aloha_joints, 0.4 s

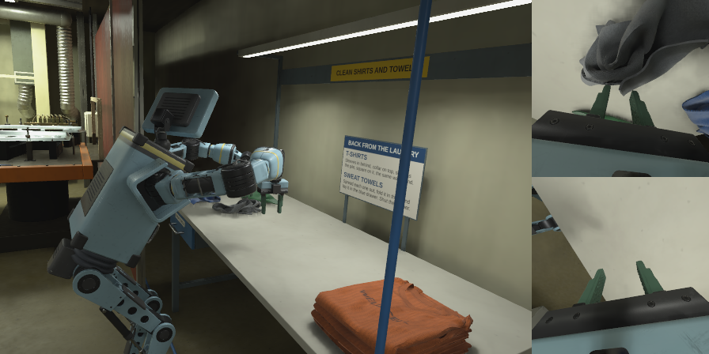R joints 151 63 -109 109 -75 94 -36, 469 -345 993, 1 0 -100, 98 -17 1, 55. L joints 132 27 -111 62 -83 78 72, 681 267 895, 13 12 -98, -62 78 1, 35. Torso joints 359. Base. Camera -255 -1517 1404, 50 84 -20, 87 -50 6
[2.303, 0.469, -1.946, 1.078, -1.451, 1.360, 1.253, 0.32, 2.638, 1.107, -1.894, 1.905, -1.306, 1.642, -0.627, 0.50, 0.359, 0.000, 0.000, 0.000]

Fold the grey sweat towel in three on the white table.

[2.260, 0.465, -1.950, 1.062, -1.466, 1.322, 1.244, 0.32, 2.638, 1.107, -1.894, 1.905, -1.306, 1.642, -0.627, 0.50, 0.359, 0.000, 0.000, 0.000]
